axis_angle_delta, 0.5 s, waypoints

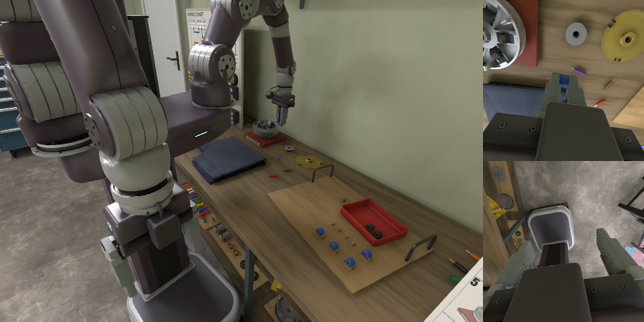R 376 -170 236, 0 0 -100, 0 -100 0, 94. L 25 586 154, 1 -1 -100, 97 -23 1, 14. Base. Camera 627 -252 555, -61 60 -51, 70 72 1

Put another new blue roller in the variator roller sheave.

right position: -0.1 0.0 0.0
left position: -13.9 8.7 -1.2; rotation: 0.00 0.02 1.00 27.6; gripper: 0.0
base: 0.0 0.0 0.0
